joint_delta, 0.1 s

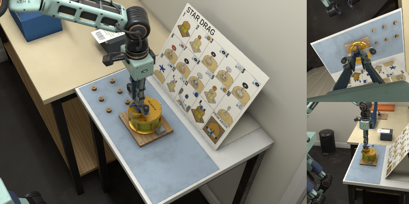R joints -37 42 -56 92 37 67 161, 551 -3 944, -1 0 -100, 15 99 0, 17. Torso joints 309. Base. Camera 116 -679 1857, 38 52 -76, 81 -58 1

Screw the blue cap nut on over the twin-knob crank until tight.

R498500497502503500516510 B500500500
